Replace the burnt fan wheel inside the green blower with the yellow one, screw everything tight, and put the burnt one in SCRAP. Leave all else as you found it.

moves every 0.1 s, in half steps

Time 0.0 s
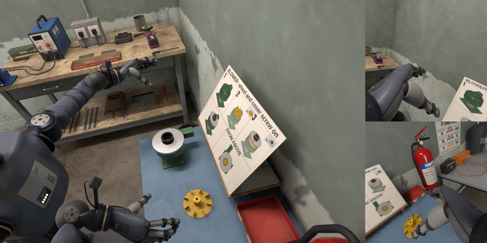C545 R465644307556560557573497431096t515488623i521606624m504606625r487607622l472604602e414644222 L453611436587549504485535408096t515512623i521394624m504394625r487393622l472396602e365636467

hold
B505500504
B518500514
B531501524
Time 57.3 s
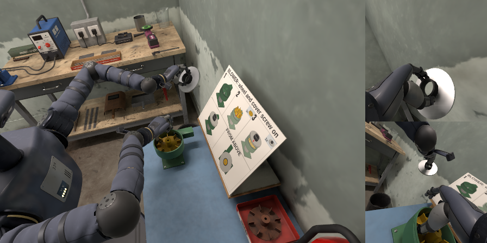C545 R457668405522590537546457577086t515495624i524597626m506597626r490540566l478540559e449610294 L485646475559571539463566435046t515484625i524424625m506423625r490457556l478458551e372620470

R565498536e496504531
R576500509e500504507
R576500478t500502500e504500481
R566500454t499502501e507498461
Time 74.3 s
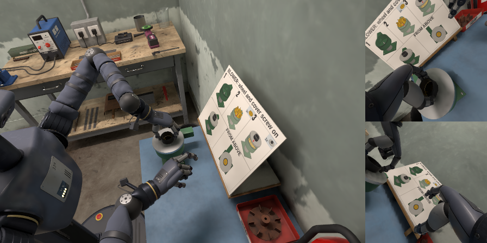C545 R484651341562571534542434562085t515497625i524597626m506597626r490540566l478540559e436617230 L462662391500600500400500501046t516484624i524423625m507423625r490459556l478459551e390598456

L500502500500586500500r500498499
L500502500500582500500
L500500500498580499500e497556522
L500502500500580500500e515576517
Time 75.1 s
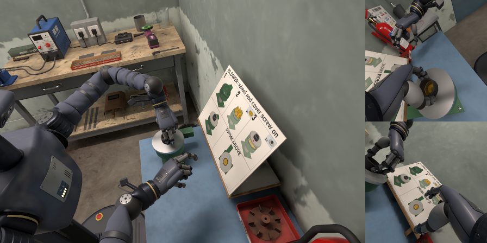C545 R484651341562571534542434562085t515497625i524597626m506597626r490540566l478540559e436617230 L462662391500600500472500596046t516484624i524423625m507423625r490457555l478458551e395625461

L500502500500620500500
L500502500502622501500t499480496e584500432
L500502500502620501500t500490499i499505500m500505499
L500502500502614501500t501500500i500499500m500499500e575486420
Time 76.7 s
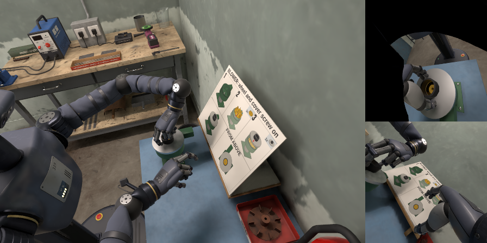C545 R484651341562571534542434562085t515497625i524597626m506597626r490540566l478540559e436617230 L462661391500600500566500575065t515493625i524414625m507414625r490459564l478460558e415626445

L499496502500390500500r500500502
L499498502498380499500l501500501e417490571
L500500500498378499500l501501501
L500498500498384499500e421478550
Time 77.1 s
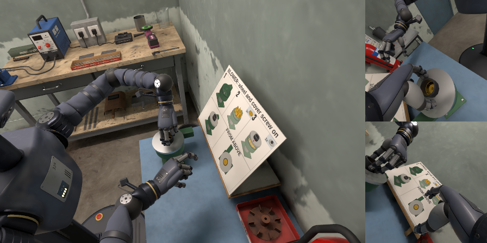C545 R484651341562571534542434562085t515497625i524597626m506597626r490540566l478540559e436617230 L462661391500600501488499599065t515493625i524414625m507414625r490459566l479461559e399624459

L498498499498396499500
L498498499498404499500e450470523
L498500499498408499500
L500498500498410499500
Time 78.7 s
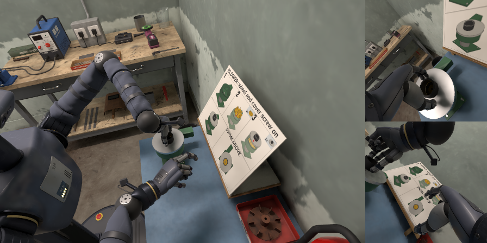C545 R484651340562571534542434562085t515497625i524597626m506597626r490540566l478540559e436617230 L462662391501600500503500400064t515493625i524414625m507414625r490459566l479461560e415590425

L499506502499452502500t500489500i500512500m500512500e511488464
L499504502500476500500t500489500i500511500m500512500
Lt500496500i499501500m500501500
Lt501488498i499505499m499506498r500500499l500499498
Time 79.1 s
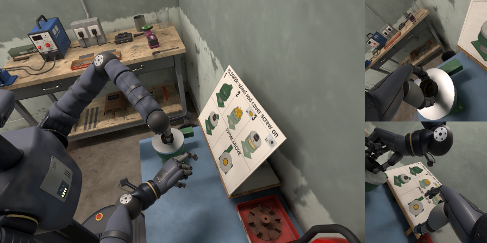C545 R484651341562571534542434562085t515497625i524597626m506597626r490540566l478540559e436617230 L462663391501600500527500404049t515486625i525423626m507422626r490459566l479461560e417588420

Lt502475495i498512498m499512496r500500497l500500497
Lt503467491i498517496m499517494l501500497
L498500499499530502500r500500497l501500497
L500500500500572500500t502466491i498520496m500519495r500500497e473484528
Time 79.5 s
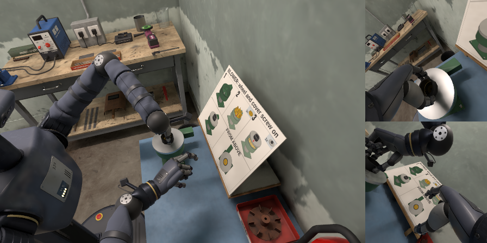C545 R484651341562571534542434562085t515497625i524597626m506597626r490540566l478540559e436617230 L462663391500600500519500402045t517483624i524423625m506423625r490460563l479461557e416588421

L499500502500604500500m500519495l500500498
L499500502500618500500r500500497l500500498
L500500500500620500500e443504585
L498500499500622500500t500466490i498518496r500500497l500499498
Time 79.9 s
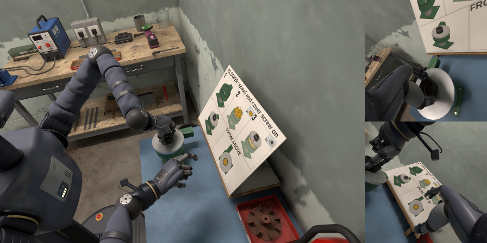C545 R484651341562571534542434562085t515497625i524597626m506597626r490540566l478540559e436617230 L462663391500600500441500419045t517484625i524425625m506424625r491460560l479461554e406587435

L498500499500620500500e429532599
L497502501498618499500
L497500501498610499500r499499498l500499498e431550581
L499500502498596499500
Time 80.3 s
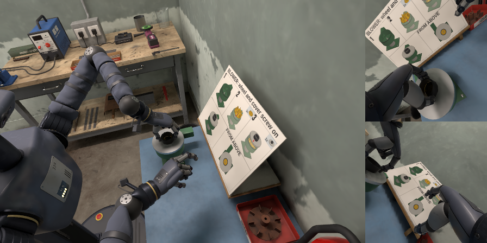C545 R484651341562571534542434562085t515497625i524597626m506597626r490540566l478540559e436617230 L462663391500600500400500491045t516484625i524424625m506423625r490459557l479460552e392595454

L499500502500586500500
L499500502500582500500t500466490r500498499l500499499
L501500503497580501500e488554528
L501500503497578501500e501562523
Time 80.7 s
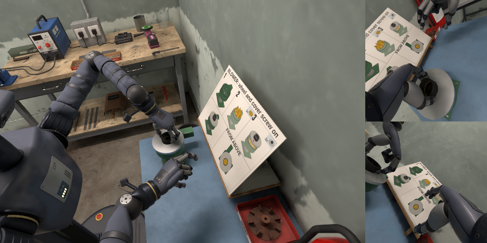C545 R484651341562571534542434562085t515497625i524597626m506597626r490540566l478540559e436617230 L462663391500600501414500551045t516484625i524425625m506423625r490458556l478458551e386605461

L501500503499580502500
L501502503499582502500
L501502503499586502500
L501502503499596502500
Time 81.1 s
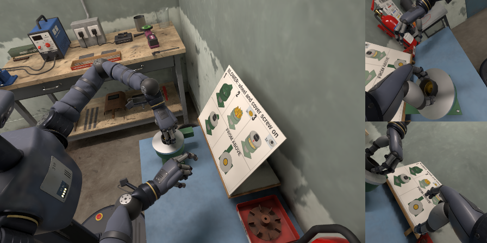C545 R484651341562571534542434562085t515497625i524597626m506597626r490540566l478540559e436617230 L461663391500600501458499591045t516484624i525424625m506423625r490457556l478458550e391615462

L502502504499606502500e571522461
L503502502499616502500
L502502501501620503500e586510433
L502502501501616503500
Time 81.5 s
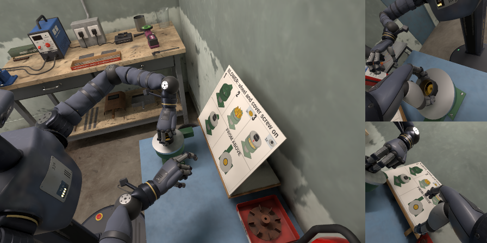C545 R484651341562571534542434562085t515497625i524597626m506597626r490540566l478540559e436617230 L461663391501600500538499593045t516484624i524424625m506423625r490457556l478458550e407618452

L502502501501606503500t499466490e570502427
L502500501501580503500
L500500500502546501500t493467490
L499500502502520501500
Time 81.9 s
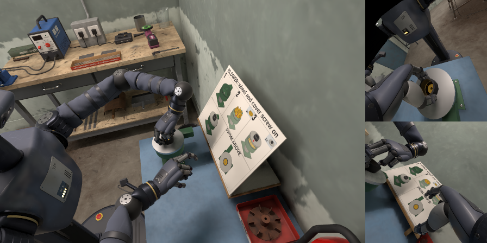C545 R484651341562571534542434562085t515497625i524597626m506597626r490540566l478540559e436617230 L462663391500600500581500559044t521483624i524424625m505424625r490457556l478458550e417619441

Lt490467490i498519496
L502500501
Lt489467490
hold
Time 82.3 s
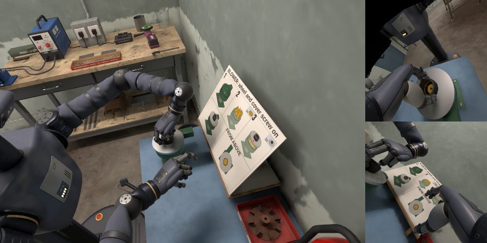C545 R484651341562571534542434562085t515497625i524597626m506597626r490540566l478540559e436617230 L462663391500600500583500556044t521483624i524424625m505424625r490457556l478458550e418619441

L500500500500514500500t487467490
L500500500500530500500
L503500499502532501500
L504500498502522501500t485467489m502517494
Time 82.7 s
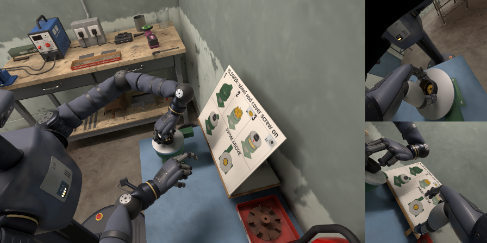C545 R484651341562571534542434562085t515497625i524597626m506597626r490540566l478540559e436617230 L461663392500600500590500544043t523482624i523424625m504424625r490457556l478458550e419619439

hold
Lt482467489
hold
hold
L501498498500504500500t490476494i500514497m502513496
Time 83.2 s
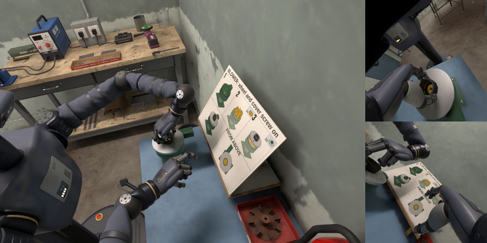C545 R484651341562571534542434562085t515497625i524597626m506597626r490540566l478540559e436617230 L461663391500600500591500542043t523482624i523424626m504424625r490457556l478458550e420619438

L501498498500500500500t495493499i500504499m501504499
L501498498500504500500t500501500i500499500m500499500e503494495
L501494498499508502500e503490492
L501480498t499502500i500499500m500499500
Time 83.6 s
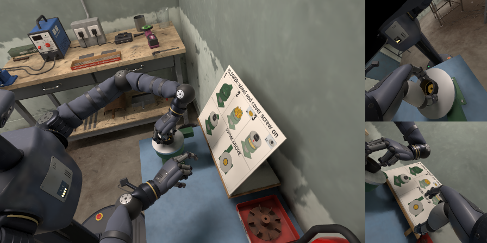C545 R484651341562571534542434562085t515497625i524597626m506597626r490540566l478540559e436617230 L462662391500600499591500541048t524485624i523421626m504422626r490457556l478458550e420618438

L502462504501502498500t499502500i500498500m500498500
L505448521505488493500t497509500i500492500m500492500r500501502l500501501
L511444544507472486500t495516500i500483500m501483500r500503503l501502505
L514462571507454476500t494521500i500478500m501477500r500502506l500501504
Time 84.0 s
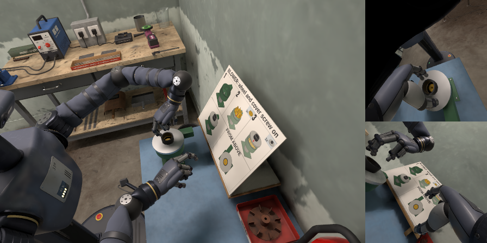C545 R484651340562571534542434562085t515497625i524597626m506597626r490540566l478540559e436617230 L464652397508600504585492553073t520497625i523408626m505410626r490459558l478460553e417614440

L519482589506442467500t495520498i500482498m501480499r500501504l501502504e430484573
L523492596503436463500t496512498m501488499l500501504e421490574
L524492595500436461500r500500502l501501504e417502571
L523494594497438459500i501499500r500500502e414512567
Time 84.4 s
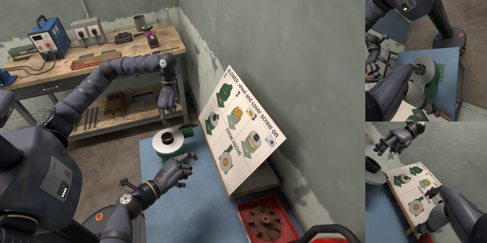C545 R484651341562571534542434562085t515497625i524597626m506597626r490540566l478540559e436617230 L469650418530594515547472584096t516513623i523395624m506394625r490460562l479461558e401612455

L523494594492440458500r500500502e411520562
L521494595489442456500r500500502l500500501e408526555
L523494596488444455500r500500502
L523494594483448454500r500500502
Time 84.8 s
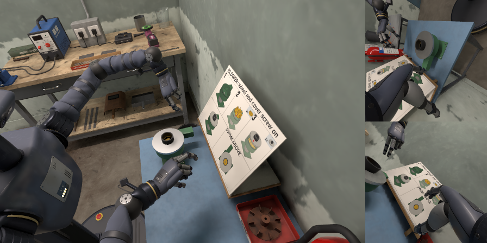C545 R484651341562571534542434562085t515497625i524597626m506597626r490540566l478540559e436617230 L475648439550583525498472596096t515513623i524394624m506393625r490460565l478461559e382617466

L521496585482452456500
L519496571486462461500
L514498554487472469500
L507500529493484483500
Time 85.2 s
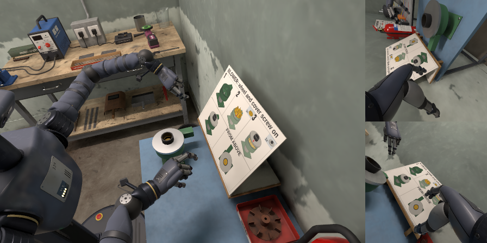C545 R484651341562571534542434562085t515497625i524597626m506597626r490540566l478540559e436617230 L479647453562571532467487594096t515513623i524394624m506393625r490460566l478461559e368624471

L502500508
hold
hold
L500500500
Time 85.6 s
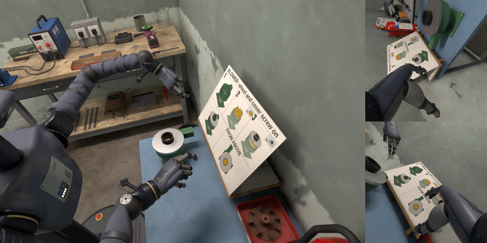C545 R484651341562571534542434562085t515497625i524597626m506597626r490540566l478540559e436617230 L479647454563571532466487593096t515513623i524394624m506393625r490460566l478461559e367625471

hold
hold
hold
hold
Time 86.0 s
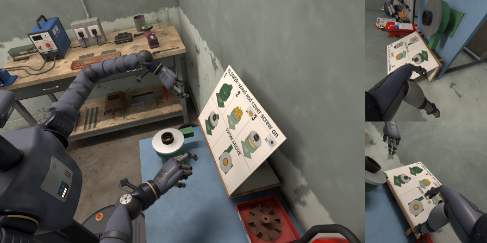C545 R484651341562571534542434562085t515497625i524597626m506597626r490540566l478540559e436617230 L479647454563571532467487593096t515513623i524394624m506393625r490460566l478461559e367625471

hold
hold
hold
hold
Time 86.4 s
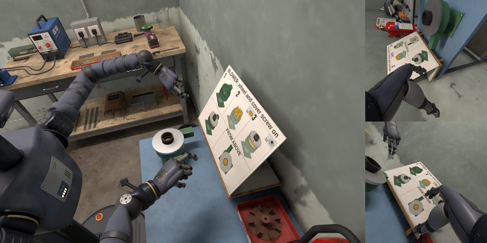C545 R484651341562571534542434562085t515497625i524597626m506597626r490540566l478540559e436617230 L479647454563571532467487593096t515513623i524394624m506393625r490460566l478461559e367625471

done
